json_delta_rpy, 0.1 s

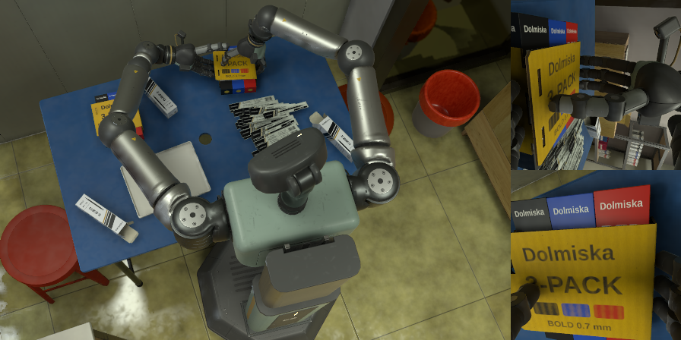R 661 -26 55, 4 27 -96, -12 -95 -27, 102, tips 0 -61 145, 23 59 147, 0 59 147, -23 59 147. L 668 51 108, -12 -96 -26, -4 -26 97, 126, tips 0 76 145, 23 -74 147, 0 -74 146, -23 -74 147. Base. Camera -277 237 1734, 31 -12 -94, -23 -97 5

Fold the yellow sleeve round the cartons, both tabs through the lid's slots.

{"right": {"position": {"x": 0.0, "y": 0.0, "z": -1.2}, "rotation": {"roll": -0.5, "pitch": 0.2, "yaw": 0.0}, "grip": 0.80}}
